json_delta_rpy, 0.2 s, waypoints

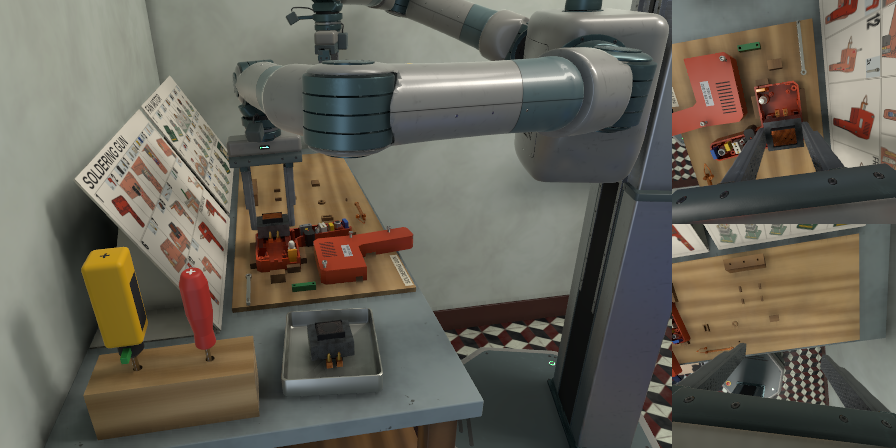R 556 -205 220, 0 0 -100, 0 -100 0, 128. L 616 195 75, -1 0 -100, 96 28 -1, 60. Base. Camera 367 1041 475, 13 -89 -43, -99 -13 -3

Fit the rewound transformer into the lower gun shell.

{"right": {"position": {"x": 0.0, "y": 0.1, "z": 0.0}}, "left": {"position": {"x": 1.7, "y": -0.1, "z": -6.7}, "grip": 0.39}, "base": {"forward": 0.6, "left": 0.0, "turn_left": 0.0}}
